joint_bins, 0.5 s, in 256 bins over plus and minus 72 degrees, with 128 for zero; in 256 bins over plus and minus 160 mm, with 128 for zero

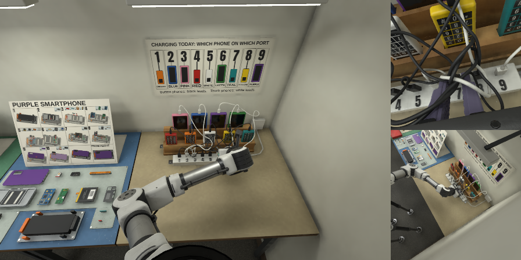R joints -40 55 96 113 -13 -84 -72, 779 -173 74, 71 0 -71, 0 -100 1, 17. Torso joints 689. Base. Head -3 44. Camera 252 -4 725, 72 -3 -69, -5 -100 0

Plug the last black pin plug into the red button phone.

117 127 135 151 125 112 126 65 128 128 128 128 128 128
